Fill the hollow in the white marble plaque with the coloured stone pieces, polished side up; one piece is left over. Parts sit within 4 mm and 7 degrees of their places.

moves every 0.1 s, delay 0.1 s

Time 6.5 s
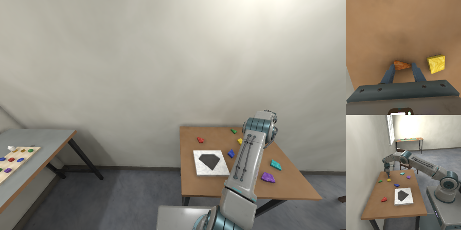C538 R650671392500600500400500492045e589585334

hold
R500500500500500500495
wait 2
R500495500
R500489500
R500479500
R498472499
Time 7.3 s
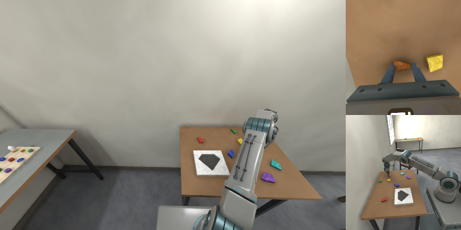C538 R650667392500600500400500492045e588584334

R492474495500497500500
R484481491500494500500
R470489484500489500500e475462493
R457495476500484500500e467454489
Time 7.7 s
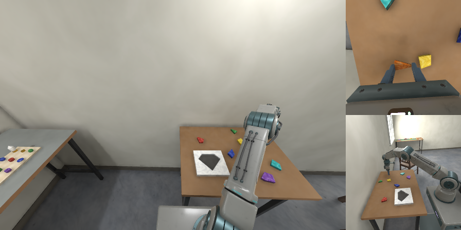C538 R645658389500600500401500486045e585575332

R448499470500481500500
R445500468499480500500
R444500468499479501500
R443500468499479501500
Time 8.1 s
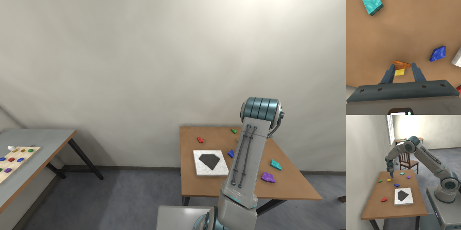C538 R623657377501600501409501459045e571555325

R443500467499479500500
R443501468499479500500
R443500468499479501500
R444500468499480501500
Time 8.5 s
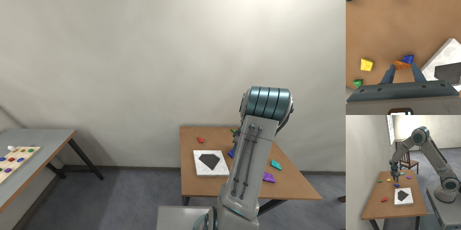C538 R599657364501600500426501433045e559540314

R444500468500480501500
R445502469500480500500
R449505471499481500500
R456507475499483501500
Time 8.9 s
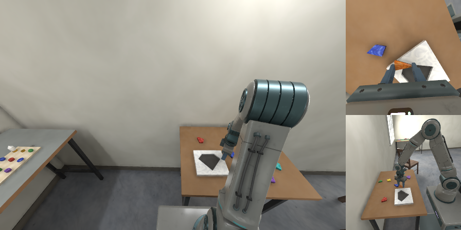C538 R575658350501600501449501414045e550531302

R470508483500488501500
R482508490500493500500
R492506496
R497504499
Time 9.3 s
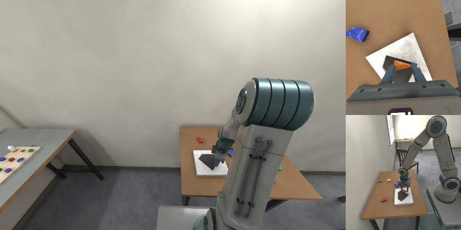C538 R563661344500600500463500407045e546529298

hold
hold
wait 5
R500501500
R500503500
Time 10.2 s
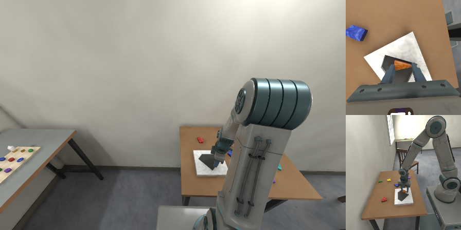C538 R563662344500600500463500407045e546529298

R500504500
R500504500500501500500
R500505500
R500505500
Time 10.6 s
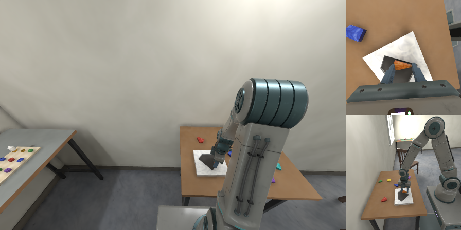C538 R563664344500600500462500408045e546530300

R500504501
R500503500
R500504500
R501504499
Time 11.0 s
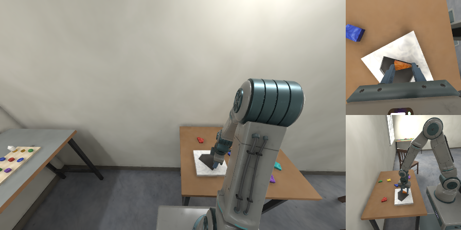C538 R563665344500600500462500408045e547531302

R501504499
R501503499
hold
hold
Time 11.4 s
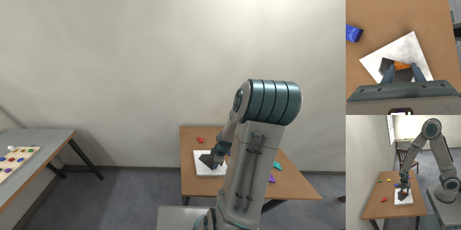C538 R563667344500600500462500408045e547531303

hold
R500500500500500500510
R500500500500500500505
hold
hold
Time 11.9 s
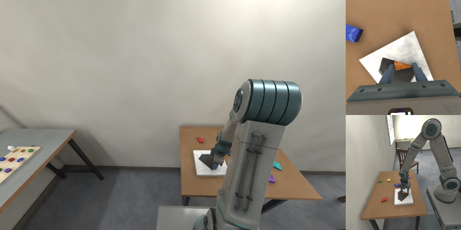C538 R563667344500600500462500408050e548532303

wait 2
R500496500
R501491500
R502483499500501500500
R504479499500503500530
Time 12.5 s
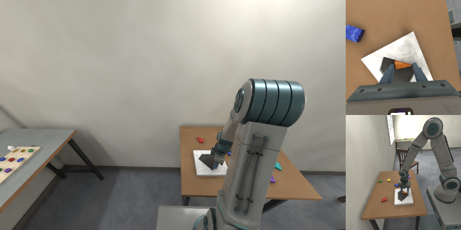C538 R564664344500600500462500408050e547531301

R514482496500509500500
R527489492500516500500
R543495488500524500500
R553499485500530500500e513502503
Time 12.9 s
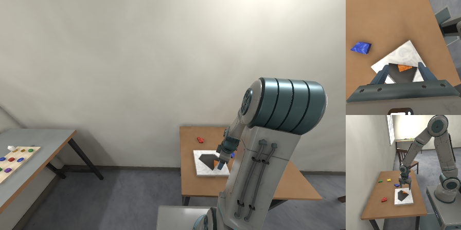C538 R572658341500600500446500416080e547528295

R557500483500533500500e515505507
R558500482500534500500
R559500482500535500500
R559501483500535500500
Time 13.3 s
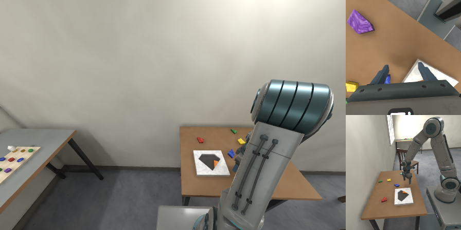C538 R596658334500600500413500451080e554530297

R559501484500534499500
R558502483500533499500
R553505484500531500500
R546509486500527500500
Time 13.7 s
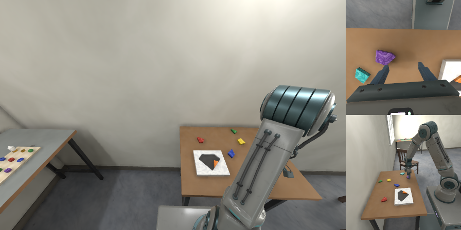C538 R621659326500600500400500499080e565535301

R532511491500519500500
R519510494500511499500
R508507497
R502503499500501500500
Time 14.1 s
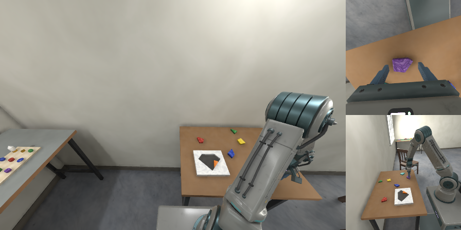C538 R633663322500600500403500524080e574541305

R500501501500500500500
hold
hold
hold
hold
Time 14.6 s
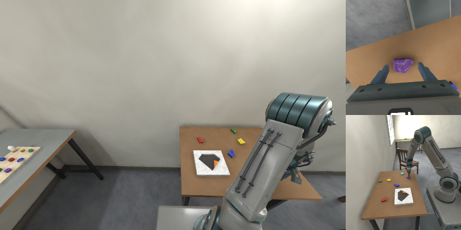C538 R633663323500600500403500524080e575541306

R500504500
R499509500
R499514500500501500500
R500516501
R500512500
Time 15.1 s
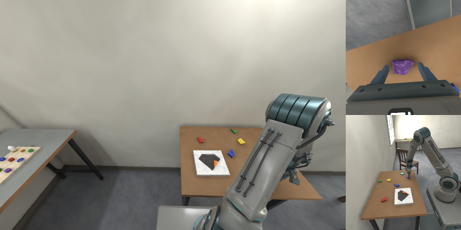C538 R633667323500600500403500524080e576543307

R500507500
hold
hold
hold
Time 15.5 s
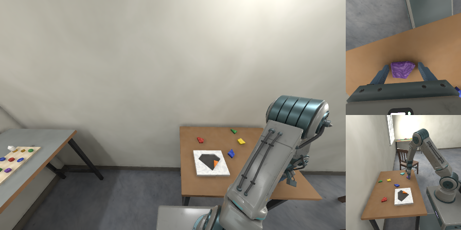C538 R633671323500600500403500525080e578545308

hold
R500500500500500500481
hold
hold
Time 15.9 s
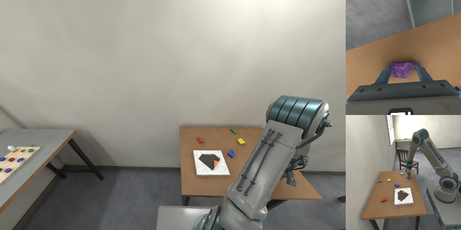C538 R633671323500600500403500525066e578545308

hold
R500500500500500500495
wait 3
R500495500
R500490500
R500479500
R498472500500499500500
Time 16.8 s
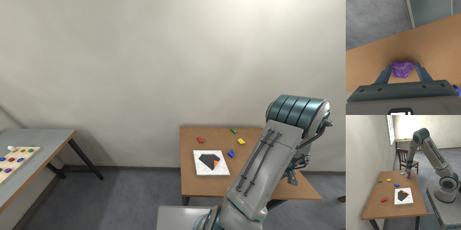C538 R633668323500600500403500525066e577544307

R491473502500495500500e481486492
R481481505500489500500
R464490510500478500500
R448496513500468500500
